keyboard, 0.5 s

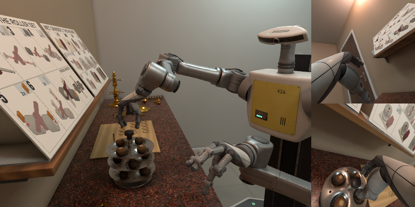R -119 317 829, 0 100 1, -88 0 48, 47, tips 13 19 134, 26 82 136, 7 82 136, -11 44 71. L 89 322 464, -76 46 -45, 27 87 42, 104, tips 9 10 133, 25 -111 135, 7 -113 136, -11 -44 71. Base. Camera 558, -1 27 96, 100 5 0

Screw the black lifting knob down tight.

R> d75 r33 w46 q23 z12 thumb 0 -3 -1 index 0 2 0 middle 0 3 0
